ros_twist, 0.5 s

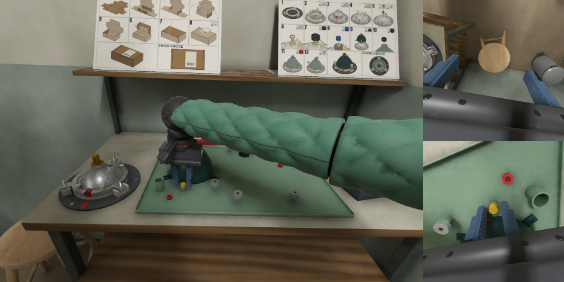R 716 -147 36, 0 0 -100, 8 100 0, 25. L 571 438 296, 0 0 -100, 0 100 0, 110. Base. Camera 256 -224 401, 90 -1 -44, 1 -100 3

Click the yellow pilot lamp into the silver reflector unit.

right_twist: {linear: {x: 0.000, y: 0.000, z: -0.003}, angular: {x: 0.01, y: 0.01, z: 0.00}}
right_gripper: {position: 0.000}
left_twist: {linear: {x: 0.000, y: 0.000, z: 0.000}, angular: {x: 0.00, y: 0.00, z: 0.00}}
left_gripper: {position: 0.110}
cmd_vel: {linear: {x: 0.000, y: 0.000}, angular: {z: 0.000}}
